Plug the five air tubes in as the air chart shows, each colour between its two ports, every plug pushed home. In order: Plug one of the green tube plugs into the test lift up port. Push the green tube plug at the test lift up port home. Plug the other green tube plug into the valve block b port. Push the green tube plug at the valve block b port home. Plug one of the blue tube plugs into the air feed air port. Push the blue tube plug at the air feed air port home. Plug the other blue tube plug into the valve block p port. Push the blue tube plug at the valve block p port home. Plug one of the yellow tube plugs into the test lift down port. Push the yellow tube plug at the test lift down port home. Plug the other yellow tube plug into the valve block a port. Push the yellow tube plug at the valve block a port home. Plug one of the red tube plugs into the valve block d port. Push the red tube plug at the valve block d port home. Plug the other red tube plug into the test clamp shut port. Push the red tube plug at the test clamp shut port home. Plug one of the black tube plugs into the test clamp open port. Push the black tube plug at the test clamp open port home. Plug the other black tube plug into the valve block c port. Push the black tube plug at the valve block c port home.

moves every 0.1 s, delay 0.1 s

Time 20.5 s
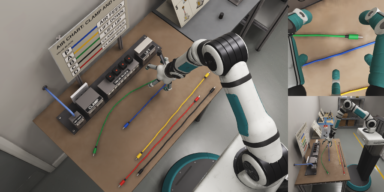C568 R522832407475591532586536464123t500429647i565479647m540555647r459556647l436479647e558682349

R502500500501494494500t500507500i489503500m493491500r506491500l511503500
R502500501501495495500t500508500i489503500m493491500r507491500l511503500
R502500501501496495500t500508500i489504500m493490500r507491500l511503500
R501500500500495495500t500509500i489504500m493490500r507491500l511504500
R501500500500492493500t500509500i489504500m493490500r507491500l511504500
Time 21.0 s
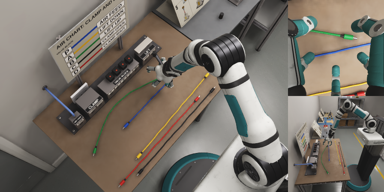C568 R523832408483594531594525475094t500440647i550484647m530542647r469543647l451484647e557682348

R502500501500490490500t500509500i489504500m493490500r507490500l512504500
R502501501500489488500t500510500i488504500m493490500r507490500l512504500
R501500502500488488500t500511500i488504500m493490500r507490500l512504500
R501500502500489489500t500511500i489503500m496495500r507490500l506502500
R501500502500489489500t500511499i494502499m496495499r504495499l506502499
